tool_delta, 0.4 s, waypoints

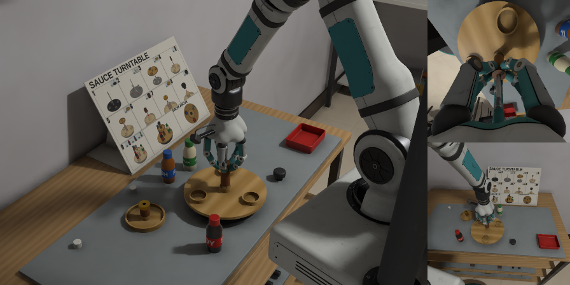R 34 794 1111, 0 100 0, 25 0 97, 19, tips 0 -18 147, 18 -6 147, 11 14 146, -10 13 147, -17 -5 147. Base. Camera 931, 0 55 84, 100 0 0

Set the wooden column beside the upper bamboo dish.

R499500436500501500485t500515492i479507486m488485488r513484487l521506487 B500500500
